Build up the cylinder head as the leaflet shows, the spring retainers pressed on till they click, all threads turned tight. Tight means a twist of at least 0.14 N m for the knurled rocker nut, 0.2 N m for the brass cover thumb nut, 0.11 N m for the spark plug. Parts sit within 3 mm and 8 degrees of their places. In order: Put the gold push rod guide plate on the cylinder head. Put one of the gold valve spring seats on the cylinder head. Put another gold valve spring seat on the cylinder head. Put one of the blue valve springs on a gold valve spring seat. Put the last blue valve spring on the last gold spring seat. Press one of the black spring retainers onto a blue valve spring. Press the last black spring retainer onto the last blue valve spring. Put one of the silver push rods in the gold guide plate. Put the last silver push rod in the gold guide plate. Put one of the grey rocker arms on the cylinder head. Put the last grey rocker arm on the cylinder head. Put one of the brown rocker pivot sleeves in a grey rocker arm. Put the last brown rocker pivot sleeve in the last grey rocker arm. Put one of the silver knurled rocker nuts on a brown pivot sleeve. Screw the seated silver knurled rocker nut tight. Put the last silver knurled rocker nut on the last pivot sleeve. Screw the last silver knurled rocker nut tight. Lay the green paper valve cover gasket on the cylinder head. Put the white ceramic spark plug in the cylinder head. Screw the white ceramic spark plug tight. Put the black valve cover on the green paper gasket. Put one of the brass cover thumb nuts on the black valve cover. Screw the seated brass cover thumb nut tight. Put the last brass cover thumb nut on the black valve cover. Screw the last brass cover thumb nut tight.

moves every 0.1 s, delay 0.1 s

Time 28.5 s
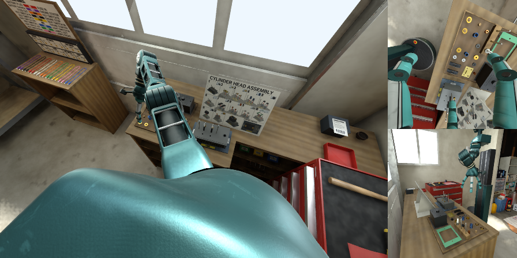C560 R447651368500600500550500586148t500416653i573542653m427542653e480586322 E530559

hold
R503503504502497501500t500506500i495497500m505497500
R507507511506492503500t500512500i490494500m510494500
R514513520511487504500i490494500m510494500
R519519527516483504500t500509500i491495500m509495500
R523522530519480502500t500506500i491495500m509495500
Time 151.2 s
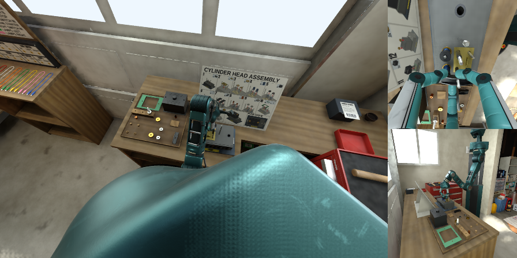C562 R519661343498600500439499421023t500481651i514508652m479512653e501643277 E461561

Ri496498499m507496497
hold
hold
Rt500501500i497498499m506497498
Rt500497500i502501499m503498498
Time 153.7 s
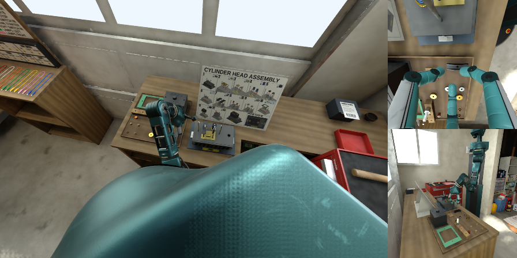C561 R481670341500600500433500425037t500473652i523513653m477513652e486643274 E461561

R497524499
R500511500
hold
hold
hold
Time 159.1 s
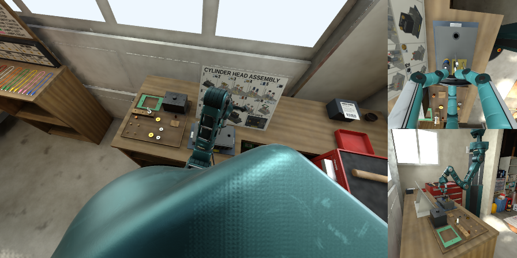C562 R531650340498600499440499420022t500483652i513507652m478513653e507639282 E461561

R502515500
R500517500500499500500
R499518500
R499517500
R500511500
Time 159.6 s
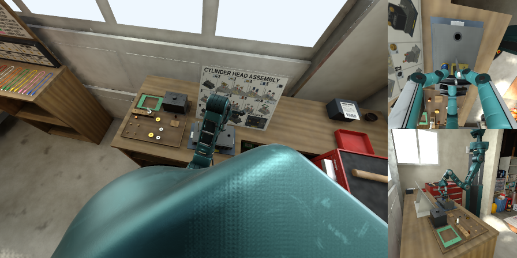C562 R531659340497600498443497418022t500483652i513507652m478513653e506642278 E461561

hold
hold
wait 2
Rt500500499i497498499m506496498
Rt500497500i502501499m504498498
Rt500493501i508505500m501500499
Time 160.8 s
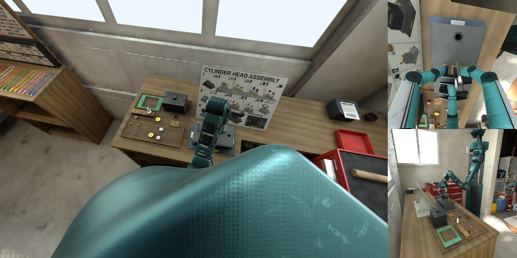C562 R531661340497600498443497418035t500473653i523513653m478513652e506642276 E461561

R500479500
R500473500
R500473500
R500478500
R500486500
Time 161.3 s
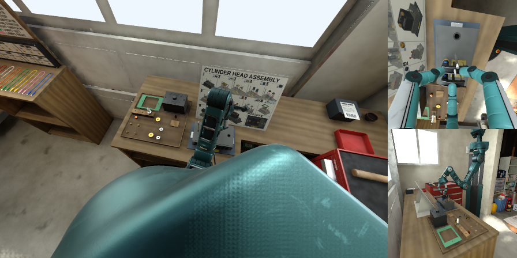C562 R531649340497600499443497418035t500474653i522513652m478513652e508639282 E461561

hold
hold
R500500500
hold
R497500503501504500500t500505500i496498500m503498501
R491501509502512500500
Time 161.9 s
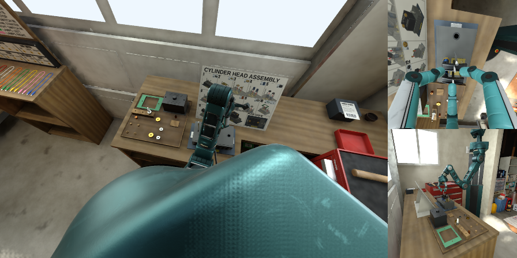C562 R531647340497600499443497418035t500474653i522513652m478513652e509638285 E461561

R481503518504520499500t500505500i496498500m504498500
R471505528507524499500t500504500i496497500m505497500
R463506535509525500500t500505498i495497498m506497497
R461507537510525501500t500513494i484491491m516491491
R460507537510525503500t500502499i497498499m503498499
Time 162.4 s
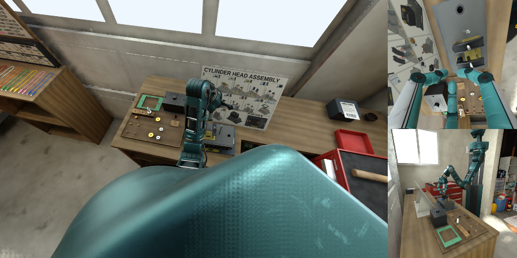C562 R518649353498599511416504445019t500482652i516509652m485509651e501637288 E461561

R461507536510525505500t500507497i490494495m510495495
R461507536510525506500t500494504i507504505m493504505
R460508536510525508500
R460507535510525509500t500494503
R460507534509526511500m496502502
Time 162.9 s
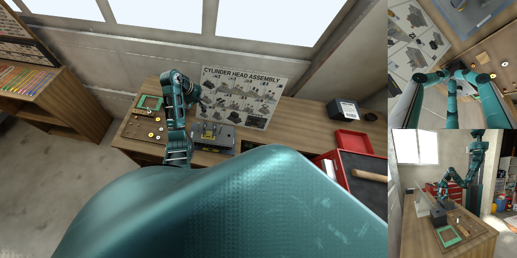C562 R497653373497596529401501488015t500484652i513508652m487508651e489631296 E461561

R461507532508527512500
R462506530508527514500
R462506528507528516500
R463506526506529518500
R465505521504531519500
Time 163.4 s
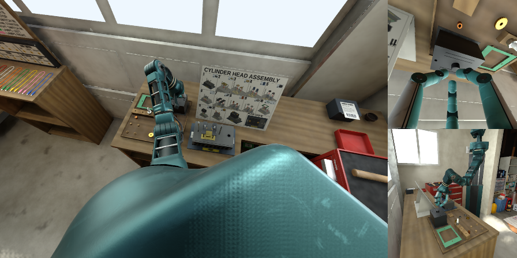C562 R476657389493590544410476536019t500482652i515509652m485509653e480619307 E461561

R467504516503532520500
R469503511501533522500
R472502506499534523500
R475501501497534523500
R477501496495534523500
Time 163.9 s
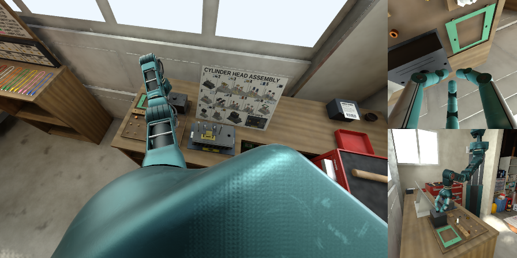C562 R459659396489585551459449576019t500482652i515509652m485509653e476606316 E461561

R479501492493535523500
R479501490491536522500
R480502487489537522500
R480501485488537521500
R480501485487538520500
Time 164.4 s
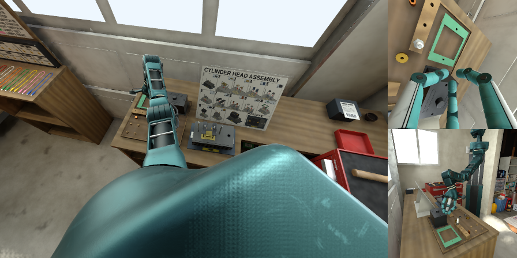C562 R448659391488588545534461586019t500482652i515509652m485509653e477606316 E461561

R478502485486538518500
R477503485486538516500
R477503484485538513500
R476504485485539511500
R475504486485539510500
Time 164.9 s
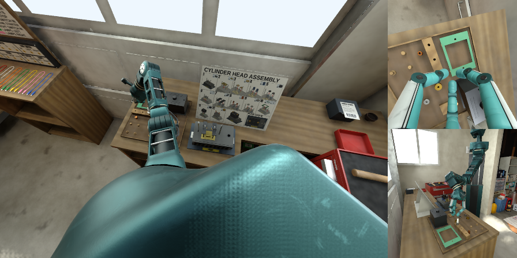C562 R436660383489595530589496546019t500482652i515509652m485509653e476614311 E461561

R475506486485540507500
R475508486486540505500
R475511487487540503500
R476514488488541501500
R478518489489539499500
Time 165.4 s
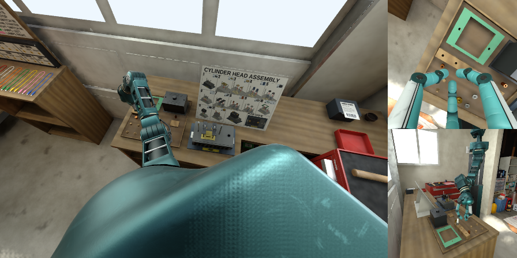C562 R423665375494599511596508474019t500482652i515509652m485509653e470618305 E461561

R481522491492536498500
R486524494495530498500
R491523496497521499500
R496517498499512500500
R499508499500505500500
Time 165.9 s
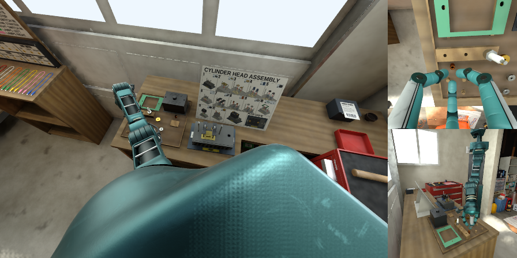C562 R415677371500600500570500428019t500482652i515509652m485509653e462617302 E461561

hold
hold
R500500500500500500500
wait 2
R501509499t500498500i502501500m498501500
R501518498
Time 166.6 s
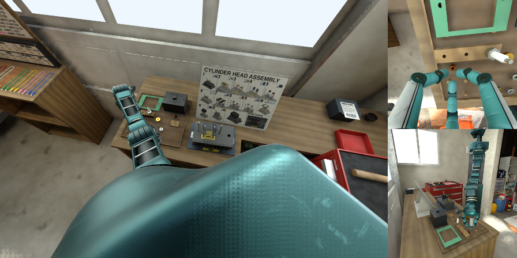C562 R415678371500600500568500427019t500482652i515509652m485509653e461617301 E461561

R501521498
R500517500
R500510500
R500504500
R500501500500501500500
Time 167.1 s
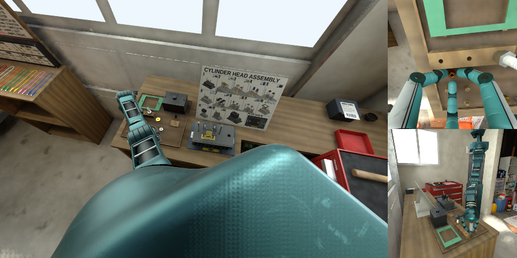C562 R415686371500600500568500427023t500480653i517510652m483510653e461616302 E461561

hold
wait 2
Rt500505500i496498500m505497500
hold
Rt500505500i496498500
Rt500505500i495497500m505497500
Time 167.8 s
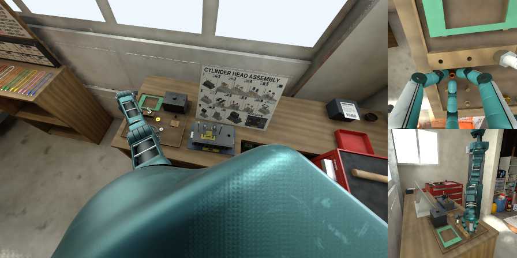C562 R415686371500600500567500426017t500484653i515509653m486508653e460616302 E461561

Rt500501500i499500500m505497500
Rm505497500
Rm505497499
Rt500500499m505497499
Rt500505498i494497497m504498497
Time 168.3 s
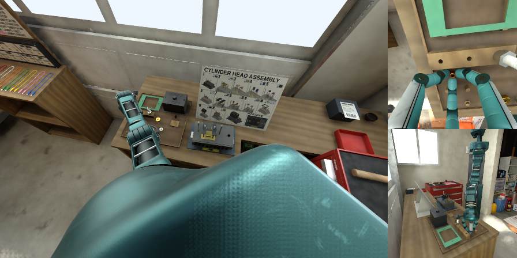C562 R415686371500600500567500426011t500485653i514508653m492505653e460616302 E461561

Rt500506498i493496497
Rm502499498
Ri494496497
Ri495497498m501499500
Rt500504498
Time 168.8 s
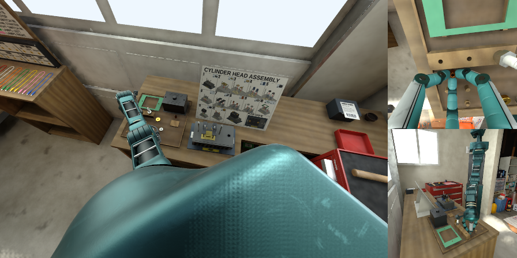C562 R415686371500600500567500426008t500486653i513508653m494504651e460616302 E461561

hold
R500497500i495496497m502499499
R500491500e500492500
R500484500e500483500
R500481500e500478500
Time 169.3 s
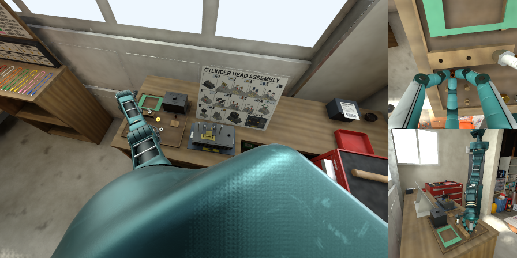C562 R416686371500600500567500426008t500486653i513508653m494504652e461617302 E461561

R500485500e500484500
R500493500e500492500
Re500498500
hold
R500500500
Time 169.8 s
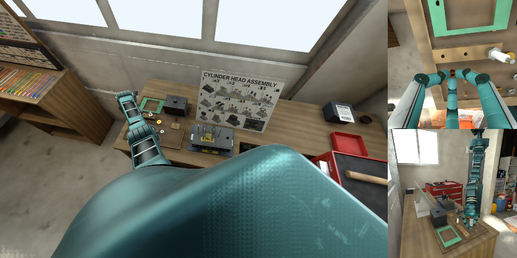C562 R415686371500600500567500426008t500486653i513508653m494504652e460616302 E461561

hold
R502499499i495496497m501500499
R512495496500499500500i495496497
R525490491i495496497
R539485486i495496498m501500500
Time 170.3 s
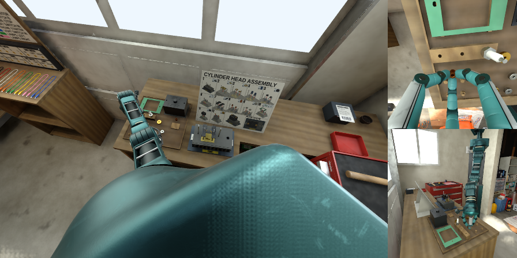C562 R419685370500600500568500427008t500486653i513508652m493504652e462619301 E461561

R549480483500501500500i495495498
R554478481500502500500t500505498i494495497m502499499
R555476481500503499500i494494497m503499499
R554474481499504499500i494495497
R553473482499504500500i494495496m502499499
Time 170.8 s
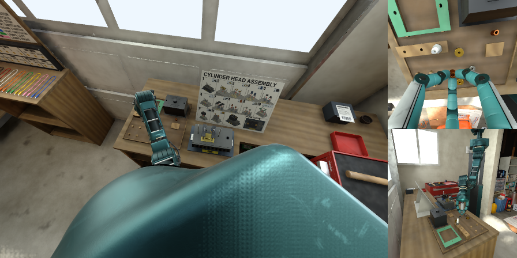C562 R444674361500600502565501424008t500486653i513508653m494504652e477635288 E461561

R553472483499504500500i494494496
R553470484499504499500i494494496
R554471484499505499500i494495496
R554473485499505499500i494495496m501500499
R556478485498504499500i494494497
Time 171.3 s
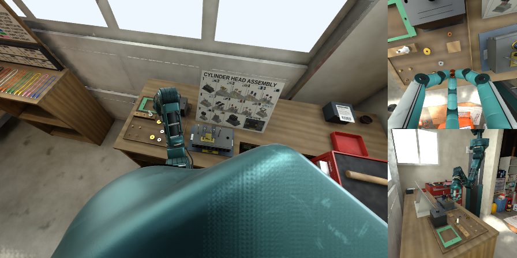C562 R472659352500600502559502419007t500486653i513507652m494504652e489640283 E461561

R558482485498504500500i494494497
R560486485499504500500i494494497
R560490485499503499500i494494497
R558497485499503499500i494494497
R553504487499503500500i494494497
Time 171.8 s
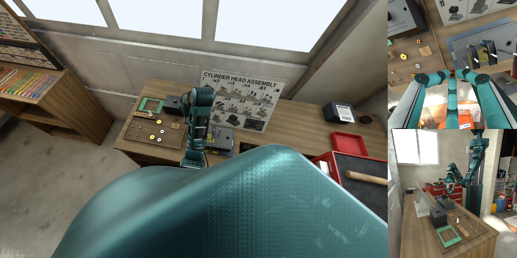C562 R503651343500600501554501416008t500486653i513507653m493504652e502640282 E461561

R537512491i495495497m501500500
R521515495t500504498i496495497
R508511498500500499500i496495497
Ri495495497
Ri495495497
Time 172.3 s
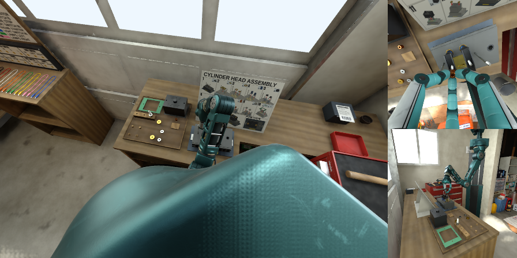C562 R517656340500600500552500415008t500486653i513508653m493504652e508641278 E461561

Ri495495497
R500500500i495495497
Ri495495497
Ri495495497
Ri495495497
Ri495495497
R499505498i495495497
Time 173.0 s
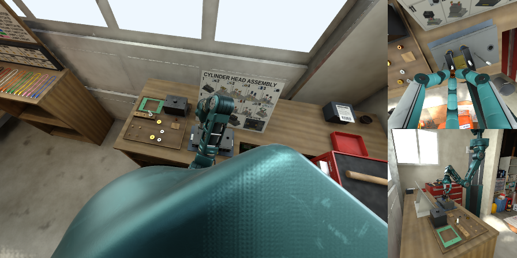C562 R517656340500600500552500415008t500486653i513507653m493504652e508641278 E461561

R498510497i495495497
R498513497i495495497
R499513499i495495497
R499513500i495495497
R500511500i495495497
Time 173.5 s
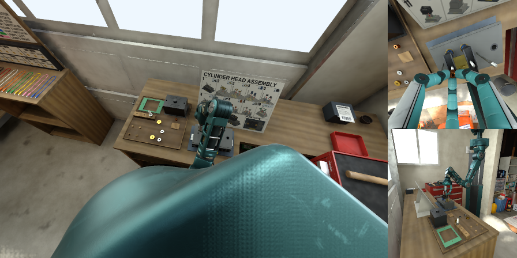C562 R516661339500600500552500415008t500486653i513507653m493504652e507643274 E461561

R500507500i495495497
Ri495495497
R500500500501500500500i495495497
Ri496495497
Ri496495497
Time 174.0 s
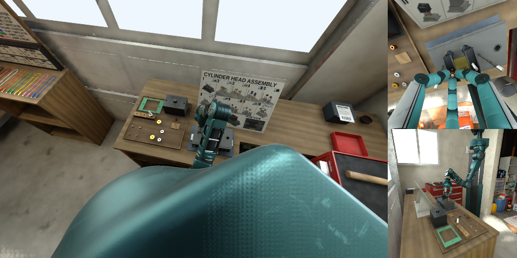C562 R516664339500600501552501415008t500486653i513507653m493504652e506644273 E461561

Ri496495497
Ri495495497
Ri495495498
Rt500503499i497496499
Rt500501500i499499500m501500500
Rt500499500i500500499m499500500
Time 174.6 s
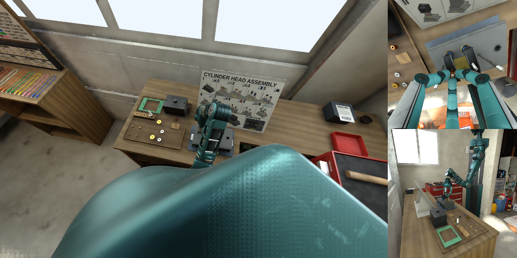C562 R516664339500600501552501415008t500486653i513508653m493504652e506644272 E461561

Rt500499500i501501499m499501500
Rt500498500i502501500m498501500
Rt500497500i502501500m497502500
Rt500496500i504502500m496502500
Ri502501499m494503500
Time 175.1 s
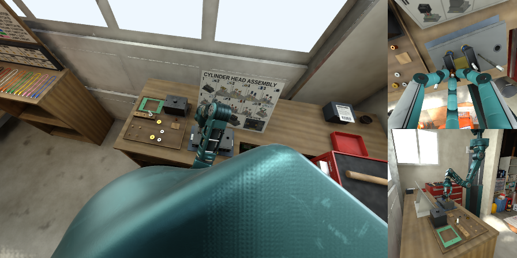C562 R516664339500600501552501415013t500483653i515509653m492505652e506644272 E461561

Rt500499500i501500500m494504501
Rm495503500
R500498500m497502500
R500488501
R498477502
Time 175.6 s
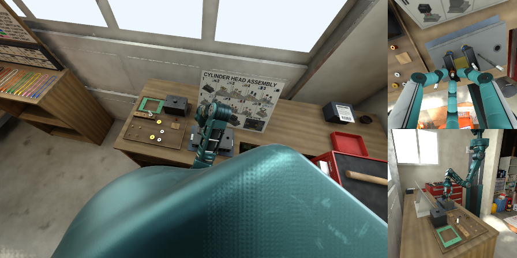C562 R516664339500600501552501415021t500481653i517510653m485509652e506644272 E461561

R491472509
R482476518501499500500
R471487529503499499500
R462500537504498499500
R458513538504494500500
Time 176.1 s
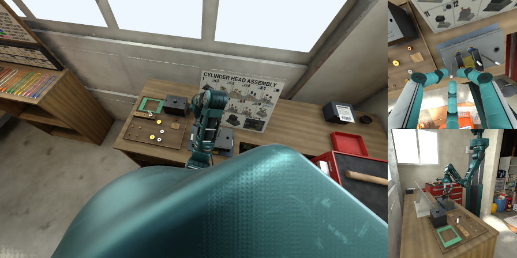C562 R509653346501600503553502415021t500481653i517510653m484509652e505640282 E461561

R459524535504491500500
R461532531505489500500
R463535529505489500500
R464535527504490500500
R465533525504491501500
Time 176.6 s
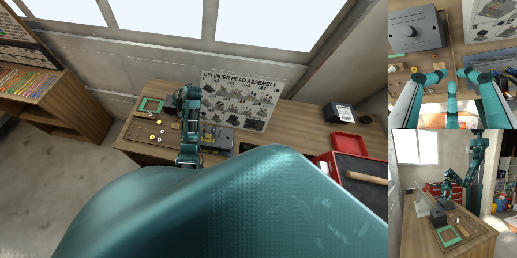C562 R488665365500600509565507424021t500481653i517510653m484509652e497638286 E461561

R472526519504493501500
R481518512503494501500
R491509506
hold
hold
